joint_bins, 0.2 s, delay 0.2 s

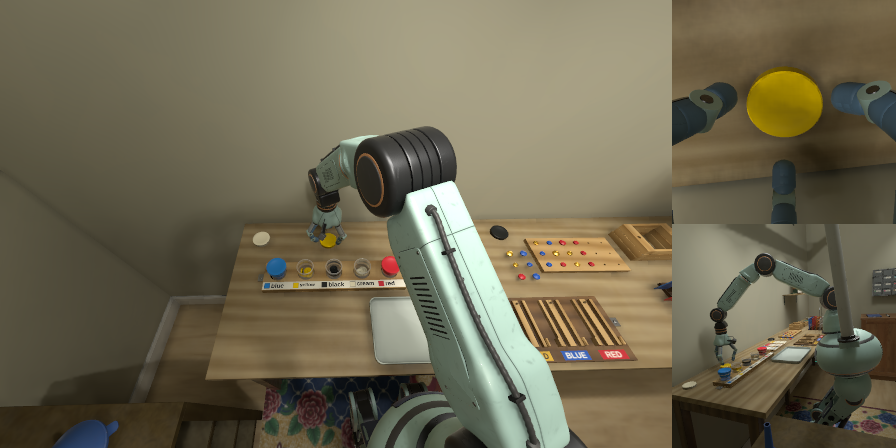R joints -17 47 82 -4 43 -26, 542 170 42, 0 0 -100, 70 71 0, 68, tips 0 -42 147, 36 21 146, -36 21 147. Torso joints 272. Base. Camera 47 201 734, 61 -7 -79, -12 -99 0

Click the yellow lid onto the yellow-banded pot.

128 132 127 128 125 128 122 128 128 128 128 128 128 128 128 128 128 128 128 128
